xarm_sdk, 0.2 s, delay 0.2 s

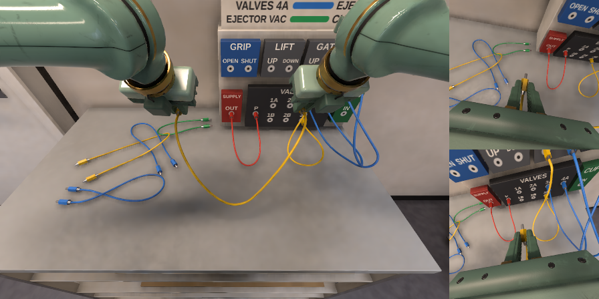R 541 -174 1054, 57 2 -82, 4 -100 0, 12. L 525 98 1061, 57 -6 -82, -10 -100 0, 13. Base. Head 0 46. Camera 184 -1 1287, 69 0 -72, 0 -100 0
right.set_servo_cartesian([541.4, -173.9, 1054.4, 179.9, -34.6, 2.5])
right.set_gripper_position(93)
left.set_servo_cartesian([525.2, 97.5, 1060.9, -179.9, -35.2, -5.8])
left.set_gripper_position(104)
base.move(0.0, 0.0, 0.0)
head.move(0.0, 46.0)

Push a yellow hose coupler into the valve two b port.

right.set_servo_cartesian([600.4, -222.1, 1009.2, 180.0, -34.7, -0.6])
right.set_gripper_position(0)
left.set_servo_cartesian([563.2, 48.9, 1073.3, -179.9, -35.6, -5.2])
left.set_gripper_position(0)
base.move(0.2, -0.1, 0.0)
head.move(0.0, 45.9)
